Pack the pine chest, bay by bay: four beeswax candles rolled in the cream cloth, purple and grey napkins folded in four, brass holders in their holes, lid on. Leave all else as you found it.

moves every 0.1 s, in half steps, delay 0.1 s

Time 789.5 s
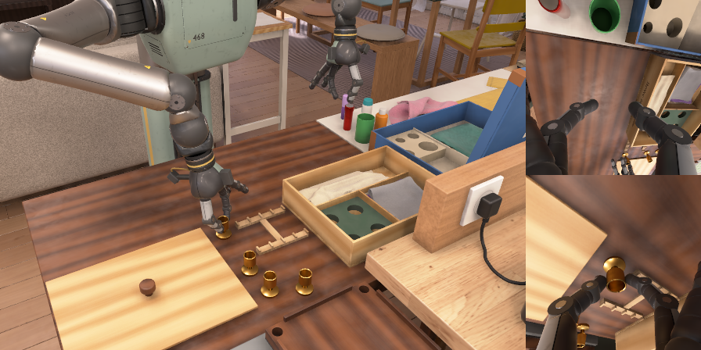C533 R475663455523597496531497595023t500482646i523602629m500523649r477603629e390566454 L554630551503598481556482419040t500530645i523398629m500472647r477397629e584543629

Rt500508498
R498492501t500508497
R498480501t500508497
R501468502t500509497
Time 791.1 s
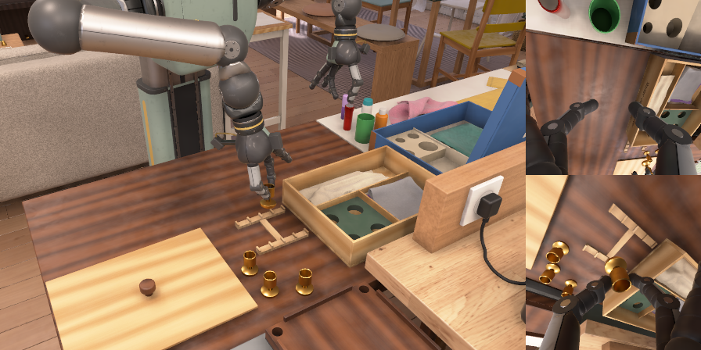C533 R502642454522597496531497595020t500490645i523602629m500527650r477603629e415554452 L554630551503598481556482419040t500530645i523398629m500472647r477397629e584543629

R565498500 L498498501
R567498500
R568498501
R568498501
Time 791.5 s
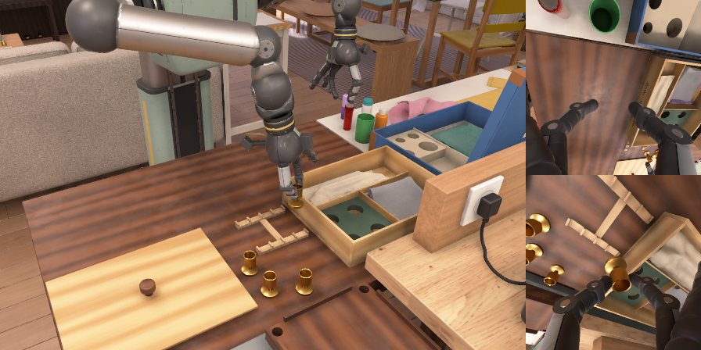C533 R517642454522597496531496595020t500490645i523602629m500527650r477603629e429554454 L554630551503598480556482419040t500530645i523398629m500472647r477397629e584543629

R567498500
R567496500
R568496501
R568496501
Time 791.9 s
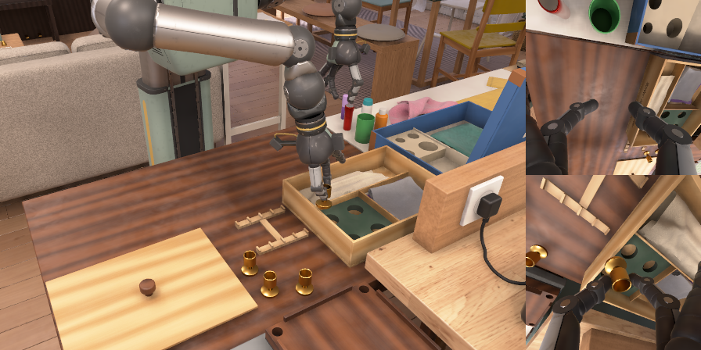C533 R532642454522597497531496595020t500490645i523602629m500527650r477603629e444555458 L554630551503598481556482419040t500530645i523398629m500472647r477397629e584543629

R565498500
R565498500
R565498500
R565498500
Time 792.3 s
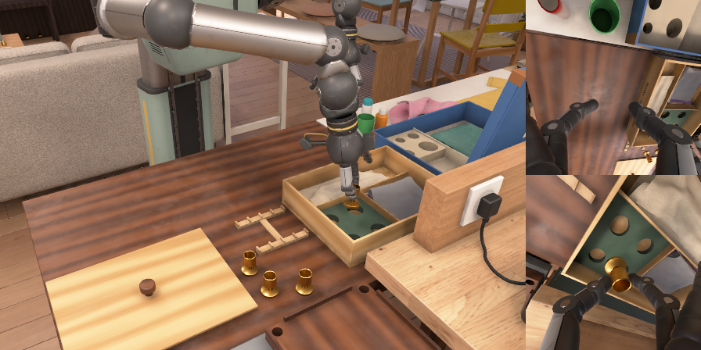C533 R547642454522597497531496595020t500490645i523602629m500527650r477603629e459556466 L554630551503598480556482419040t500530645i523398629m500472647r477397629e584543629

R555506499
R545514500
R529520499
R513522500
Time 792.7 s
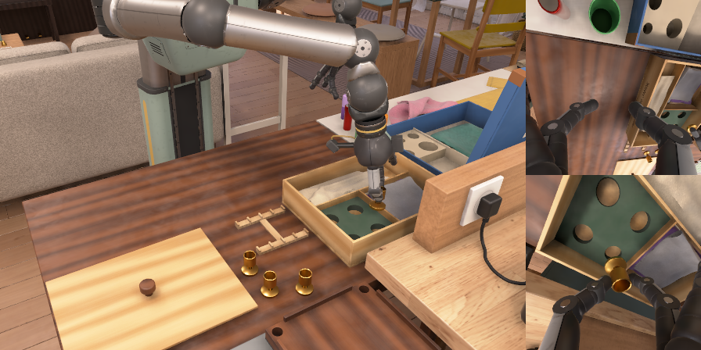C533 R561644454522597497531496595020t500490645i523602629m500527650r477603629e474560477 L554630551503598480556482419040t500530645i523398629m500472647r477397629e584543629

R504522500
R501520502
R499518503
R500516500
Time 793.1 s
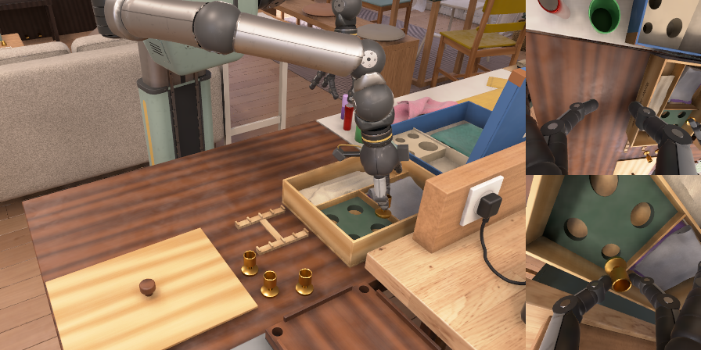C533 R563649454523597496531496595020t500490645i523602629m500527650r477603629e477564479 L554630551503598480556482419040t500530645i523398629m500472647r477397629e584543629

R500512500
R498508501
R496504502
hold
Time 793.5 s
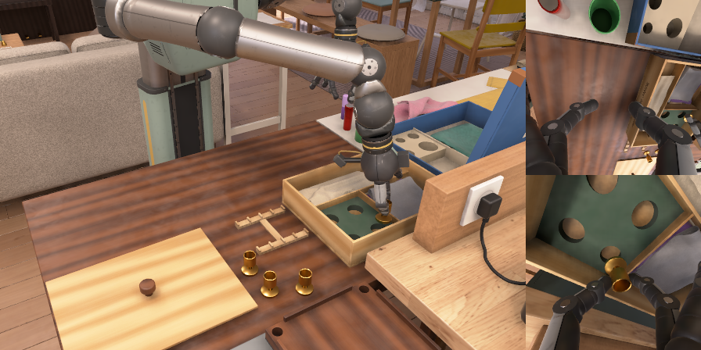C533 R564652454523597496531496595020t500490645i523602629m500527650r477603629e478566481 L554630551503598480556482419040t500530645i523398629m500472647r477397629e584543629

hold
R496498500
hold
hold
hold
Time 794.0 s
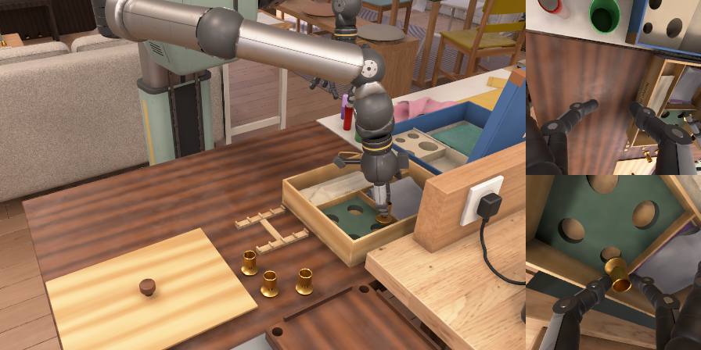C533 R564653454523597496531496595020t500490645i523602629m500527650r477603629e478566481 L554630551503598480556482419040t500530645i523398629m500472647r477397629e584543629

hold
R494496501
R492496502
hold
hold
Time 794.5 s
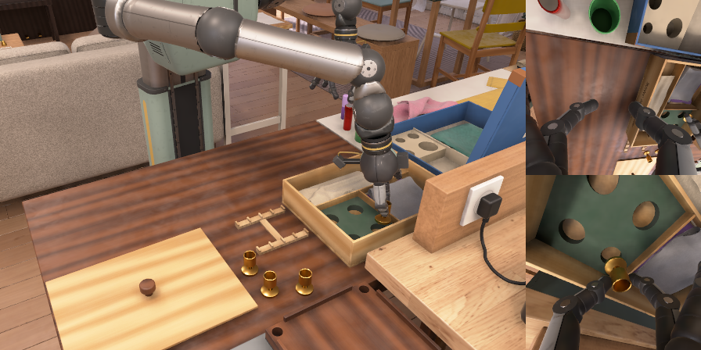C533 R564653454523597496531496595020t500490645i523602629m500527650r477603629e478566480 L554630551503598480556482419040t500530645i523398629m500472647r477397629e584543629

hold
hold
R496498500
R496500500
R495502498503498501500
